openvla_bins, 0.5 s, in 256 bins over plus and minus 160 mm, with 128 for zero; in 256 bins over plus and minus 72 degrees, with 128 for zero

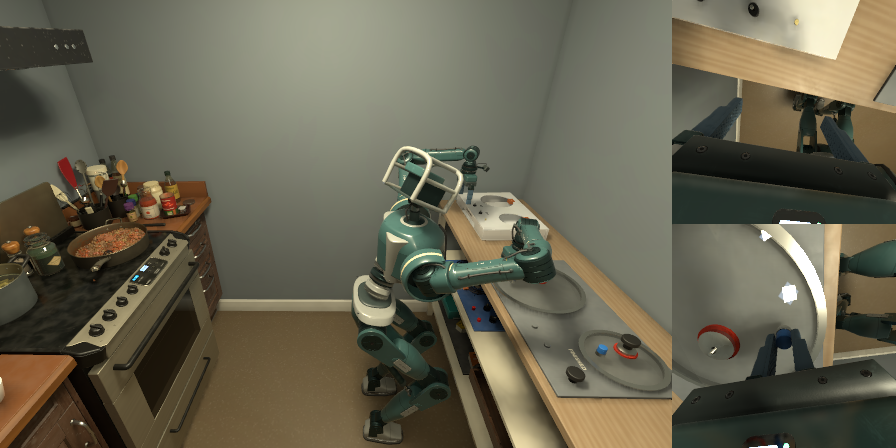R 672 194 1291, 3 88 48, -100 4 -2, 21. L 612 -131 1627, 3 88 47, -4 47 -88, 110. Base. Camera 857, -2 -88 -47

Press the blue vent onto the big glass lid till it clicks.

128 121 124 128 128 128 25 128 128 128 128 128 128 255 128 128 128
